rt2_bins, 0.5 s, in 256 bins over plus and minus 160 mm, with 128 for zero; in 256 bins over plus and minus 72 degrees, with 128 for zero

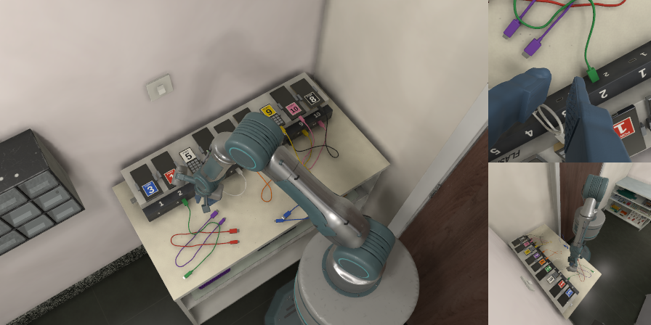R 538 234 938, 23 12 -97, 68 69 25, 21. Base. Camera -120 429 2403, 42 -24 -88, -55 -84 -3

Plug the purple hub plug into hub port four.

0 106 112 78 135 133 87 196 128 128 128
